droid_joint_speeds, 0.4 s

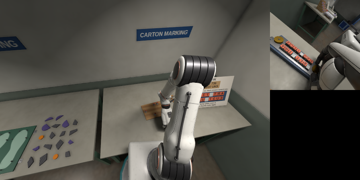R joints 12 29 127 -38 71 149, 333 -144 22, -2 -1 -100, -97 -24 2, 20, tips 24 38 154, 24 96 156, 9 63 100, -14 58 89, -31 57 79. Torso joints 560. Base. Camera 20 152 826, 67 -3 -74, -5 -100 0

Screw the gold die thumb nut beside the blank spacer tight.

[-0.12, -0.09, 0.11, -0.14, -0.06, -0.07, 0.86, 0.000, 0.000, 0.000, 0.001, -0.002, 0.003, 0.001, -0.003, 0.005, 0.000, 0.000, 0.008, 0.001, 0.000, 0.004, 0.000, 0.000, 0.000, 0.000]
